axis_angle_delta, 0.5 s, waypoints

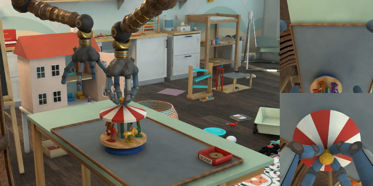R 458 -5 222, 0 0 -100, 0 -100 0, 26, tips 0 -22 178, 23 0 178, 0 23 178, -22 0 178. L 405 308 234, 0 0 -100, 57 82 0, 195, tips 0 117 175, 117 0 175, 0 -117 175, -117 0 175. Camera -140 -1477 679, 40 88 -26, 91 -42 -1

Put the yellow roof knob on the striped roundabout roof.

right position: 0.0 0.1 -0.2; rotation: 0.00 -0.01 -1.00 52.9; gripper: 1.1; thumb: 0.0 1.3 -0.7; index: -1.9 0.1 -1.0; middle: 0.1 -1.9 -1.1; ring: 1.7 -0.1 -0.9
left position: 0.0 0.0 0.0; rotation: 0.99 0.11 -0.02 0.1; thumb: 0.0 0.0 0.0; index: 0.0 0.0 0.0; middle: 0.0 0.0 0.0; ring: 0.0 0.0 0.0
